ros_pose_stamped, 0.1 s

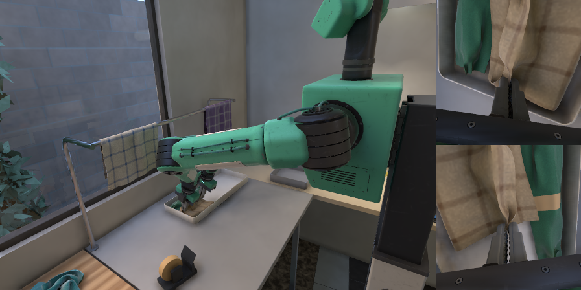R 710 -57 48, 34 3 -94, 94 1 34, 4. L 708 74 49, 34 -4 -94, -94 -1 -34, 2. Base. Camera -40 773 730, 56 -75 -34, -81 -58 -5
right_pose: {position: {x: 0.7096, y: -0.0568, z: 0.0478}, orientation: {x: 0.691, y: 0.703, z: 0.130, w: 0.111}}
right_gripper: {position: 0.0041}
left_pose: {position: {x: 0.7084, y: 0.0745, z: 0.0489}, orientation: {x: -0.698, y: 0.694, z: -0.137, w: 0.109}}
left_gripper: {position: 0.0023}
base: {forward: 0.0000, left: 0.0000, turn_left: 0.000}

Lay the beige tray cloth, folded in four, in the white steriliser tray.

right_pose: {position: {x: 0.7103, y: -0.0569, z: 0.0461}, orientation: {x: 0.691, y: 0.703, z: 0.130, w: 0.111}}
right_gripper: {position: 0.0031}
left_pose: {position: {x: 0.7091, y: 0.0752, z: 0.0483}, orientation: {x: -0.699, y: 0.696, z: -0.129, w: 0.103}}
left_gripper: {position: 0.0013}
base: {forward: 0.0000, left: -0.0001, turn_left: 0.000}
